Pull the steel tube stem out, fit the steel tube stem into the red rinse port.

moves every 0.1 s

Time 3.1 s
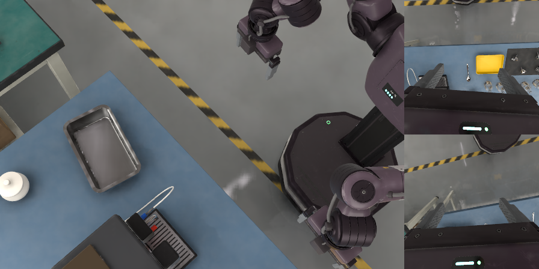C569 R539741387500600500558500418110e588675446 L571745273500600500557500418110e644683296

R502499500 L502500500
B503497497
B511489489
B522479478
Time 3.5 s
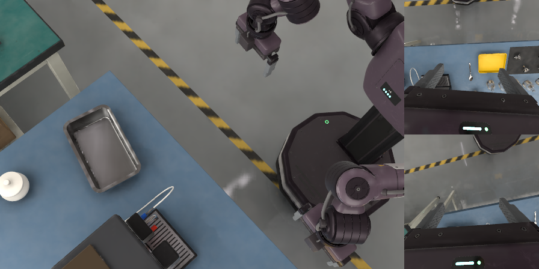C569 R537740390499600500556500417110e586675447 L566745275499600500556501417110e640683297

B531470469
B537464463
B541460460
B541460460
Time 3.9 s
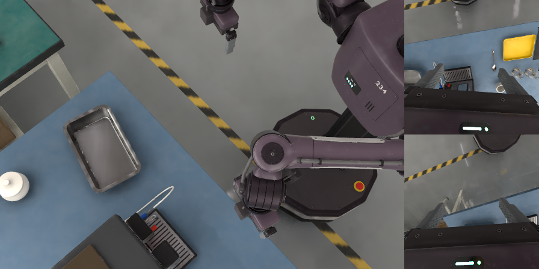C569 R512741410501600500546500411110e571675459 L528746292500600500545500411110e608683305

B537464463
B530470469
B521479477
B511489488
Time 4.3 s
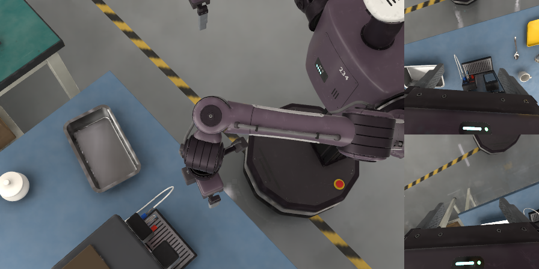C569 R499741427500600499538499407110e561675472 L504746308500600500538500407110e583682313

hold
hold
hold
hold
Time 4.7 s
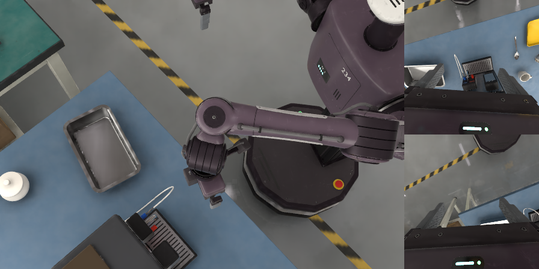C569 R501740426500600500538500408110e560675473 L506745307500600500538500407110e582683314

hold
hold
hold
hold
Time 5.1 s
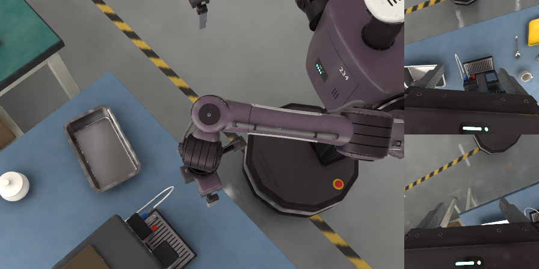C569 R499741427500600500538500407110e560675473 L505746308500600500538500407110e581683315

hold
hold
L497505500499499501460
L492510500498498503460e499503496
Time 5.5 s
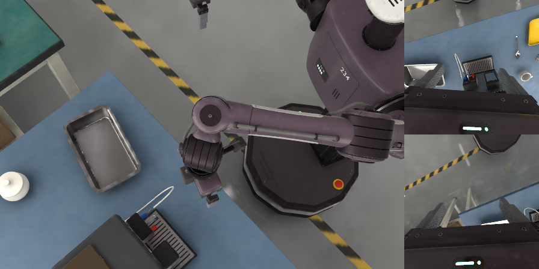C569 R499741426500600500538500407110e560675473 L503747308499600499539499408110e581683314

L487516499497496506460e501503491
L483520498495494508500e498507487
L478525498494492510460e493513486
L474528499494492512460e490515488
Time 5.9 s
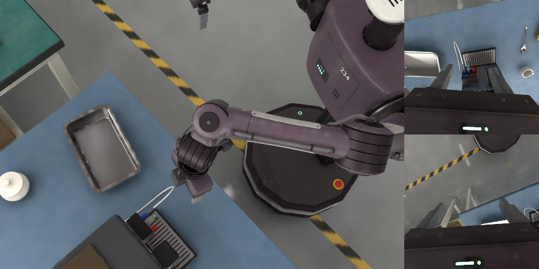C569 R500741426500600500538500407110e560675473 L494757307487599490548498412066e580686309

L472529499493491512460e488518490
L473528499493491513460e484522491
L474528498493491513466e483526491
L476526497493491512500e482527495
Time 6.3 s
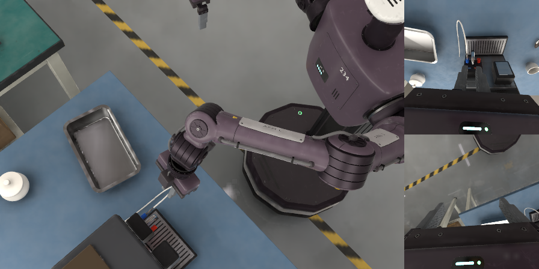C569 R499741426500600500538500407110e560675473 L482770306472593477560498420010e575695305

L480521498493492511500e484522500
L484517499494494509500e486519502
L488512499496496507500e489516502
L493509498497497505500e492512502
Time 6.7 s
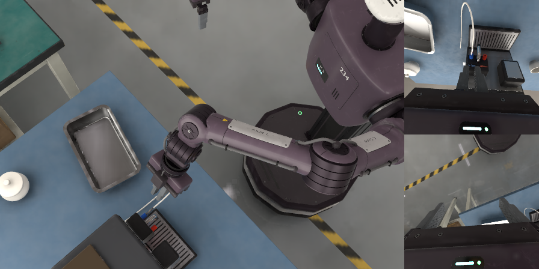C569 R499741427500600500538500407110e560675473 L475777306464587467567500426010e569703305

L497504499e495507502
hold
hold
hold
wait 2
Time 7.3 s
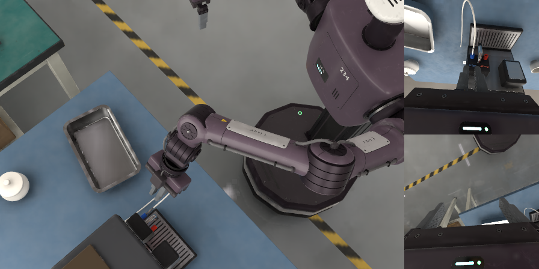C569 R499741426500600500538500407110e560675473 L474778306463586466568500426010e568704305

L503499498
hold
hold
hold
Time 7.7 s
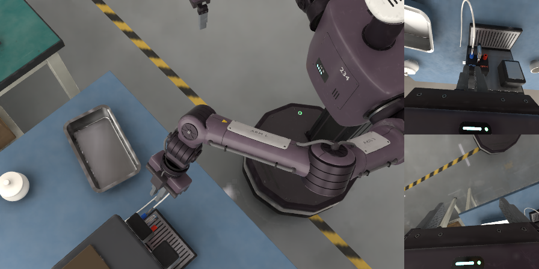C569 R500741426500600500538500407110e560675473 L474778305463586466568500426010e569704304

L501507499
L500516497
L498524495e493520495
L497528494500501500500e492524494
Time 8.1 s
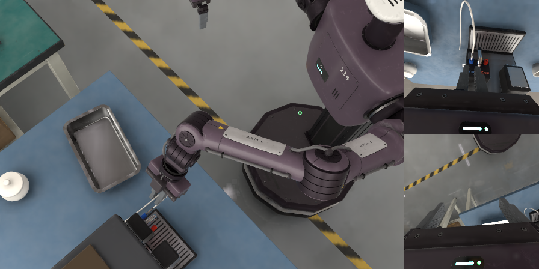C569 R500741427500600500538500407110e560675473 L473786304463587466567500426010e567708303

L496527493e493524495
L495523493e493524497
L494520493e493523499
L494516494e494521500
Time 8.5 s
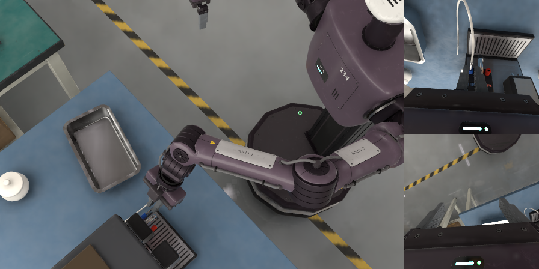C569 R499741426500600500538500407110e560675473 L470796301463587466567500426010e564718301

L495513495e496517501
L497511495e496514502
L498507497e498512501
L499504498e498511501
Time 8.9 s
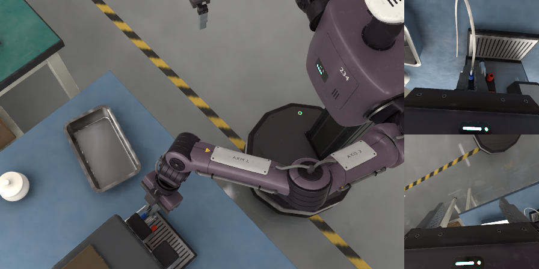C569 R499741426500600500538500407110e560675473 L468801300463587466567500426010e563724301

L501502498e499506501
hold
hold
L501499500500500500490
hold
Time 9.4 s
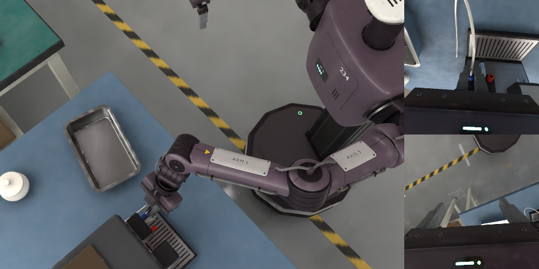C569 R499741426500600500538500407110e560675473 L468801299463587466567500426010e563725301

hold
hold
hold
hold
L505499503
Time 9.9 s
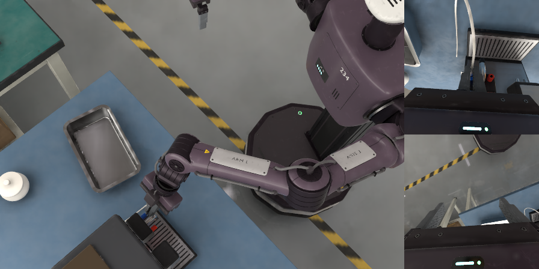C569 R499741426500600500538500407110e560675473 L468801299463586466567500426005e563725301

L509499506
L514499510
L518499512
L522499509
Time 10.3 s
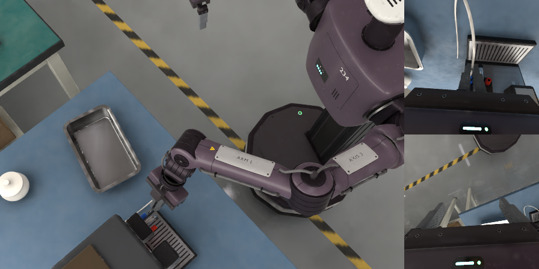C569 R500741426500600500538500407110e560675473 L473801303463586466567500426005e565724298

L524499503
L522500493
L517500484e511497485
L509500482e508497490
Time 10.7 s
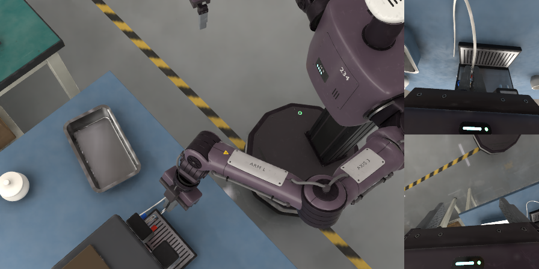C569 R500741426500600500538500407110e560675473 L481801301463586466567500426005e570723290

L501499483
L496499486
L494499491
L494499494
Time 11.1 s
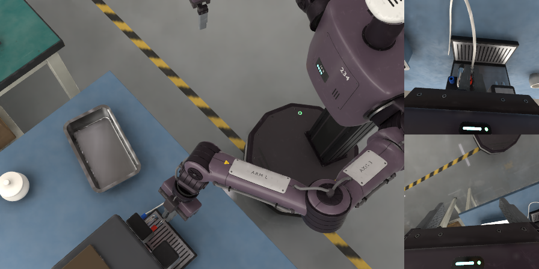C569 R499741426500600500538500407110e560675473 L480801295463587466567500426005e571723289

L496499496
hold
hold
hold
hold
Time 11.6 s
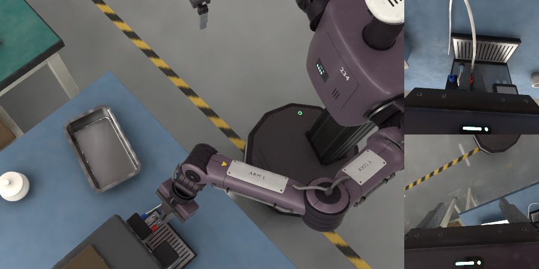C569 R500741426500600500538500407110e560675473 L479801294463587466567500426005e571723289

L500500499
L500500498
L500499498
L499499498
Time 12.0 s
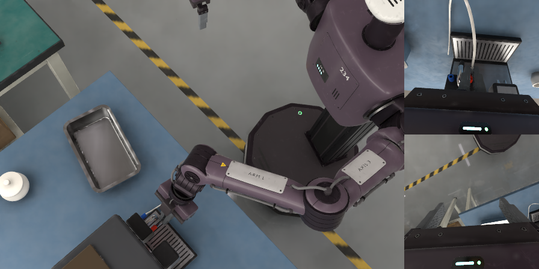C569 R499741426500600500538500407110e560675473 L478801293463587466567500426005e570723290

L498499498
L498499497
L498500496
L497500496
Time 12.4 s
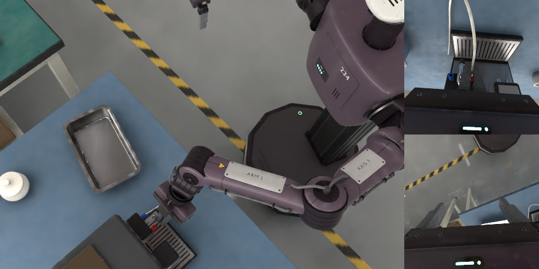C569 R500741427500600500538500407110e560675473 L477801292463587466567500426005e570723290

L496500495
L497500495
L496500494
L496500494
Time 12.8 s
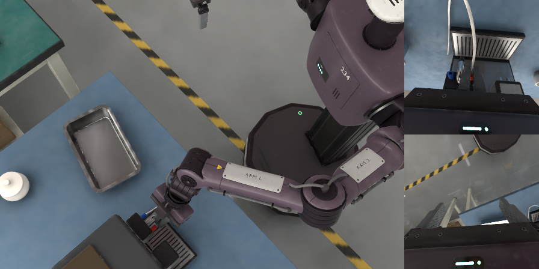C569 R500741427500600500538500407110e560675473 L475801291463587467567500426005e569724291

hold
hold
L500500498
L502500500
hold
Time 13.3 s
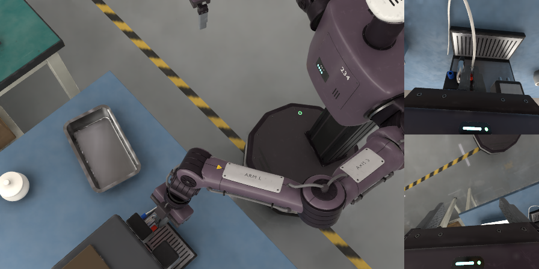C569 R499741426500600500538500407110e560675473 L475801291463586466567500426005e569724291

hold
hold
L501499499
L500499498500500500510
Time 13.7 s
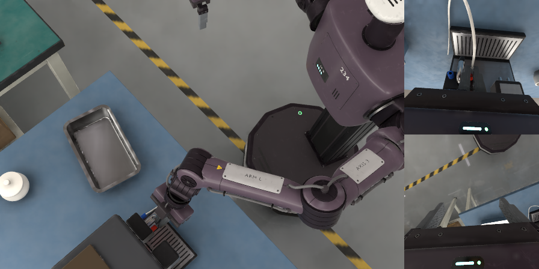C569 R499741426500600500538500407110e560675473 L475801291463587466567500426005e569724291

L500500498500500500505
hold
hold
hold
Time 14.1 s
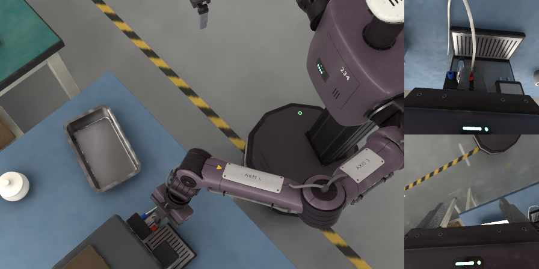C569 R500741427500600500538500407110e560675473 L475801291463587466567499426013e569724291

hold
L502498501
L504494503
L507489504
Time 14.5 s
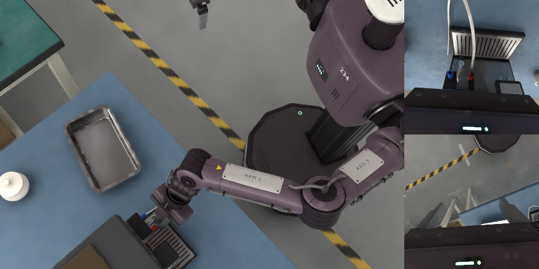C569 R499741426500600500538500407110e560675473 L475801291463587466567499426010e569724291

L509484506
L510479507
L512473509e504484501
L514468511500500500540
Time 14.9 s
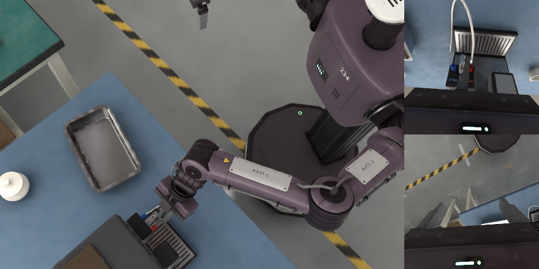C569 R499741426500600500538500407110e560675473 L479792294463586466567500426010e572718289

L515467513500500500540
L515468513500499500540
L512475509500499500540e504483504
L508484505500500499540e503483506
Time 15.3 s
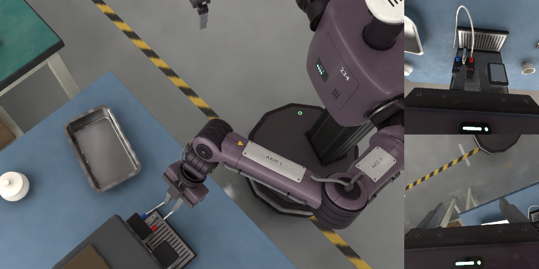C569 R500741426500600500538500407110e560675473 L485778300463586466567500426027e575711289

L504492502500500499540e501491505
L502498501500500500529
hold
hold
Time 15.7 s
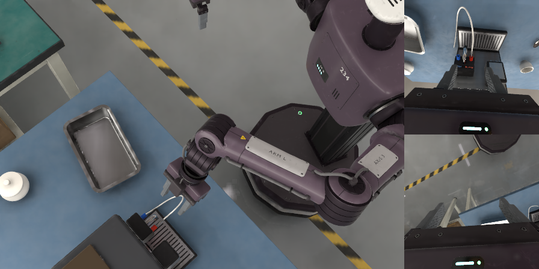C569 R499741426500600500538500407110e560675473 L486777300463586466567500426064e576708290

hold
hold
hold
hold
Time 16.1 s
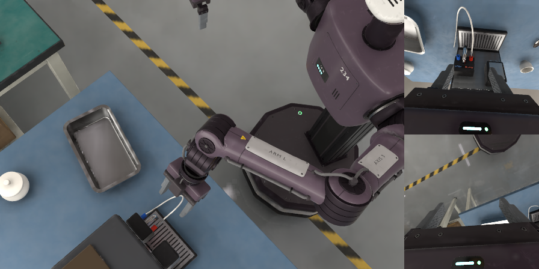C569 R500741426500600500538500407110e560675473 L486777301463586466567500426070e576708290

hold
hold
hold
hold
